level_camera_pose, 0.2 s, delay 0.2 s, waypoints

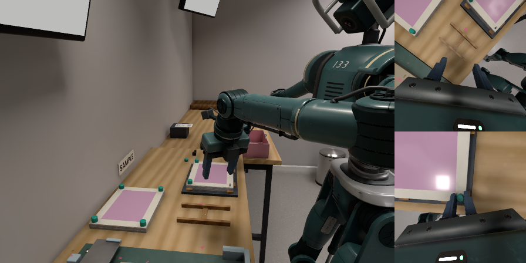R 141 438 1031, -31 95 -4, -14 0 99, 18. L 56 299 634, -12 94 32, 93 0 36, 62. Base. Camera 482, 0 28 96, 100 0 0
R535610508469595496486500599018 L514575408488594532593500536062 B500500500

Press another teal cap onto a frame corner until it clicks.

R536615508470595496487500599000 L514575409488594532593499536062 B501500500
